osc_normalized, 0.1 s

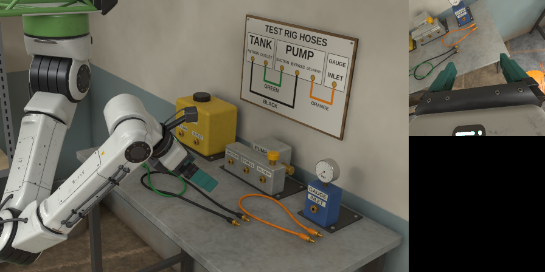R 535 -288 311, 74 4 -67, -6 -99 -12, 94. Base. Camera 45 -1106 789, 48 79 -38, 86 -51 4

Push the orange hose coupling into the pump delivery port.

[0.001, 0.000, -0.075, 0.000, 0.000, 0.000, -1.00, 0.000, 0.000, 0.000]
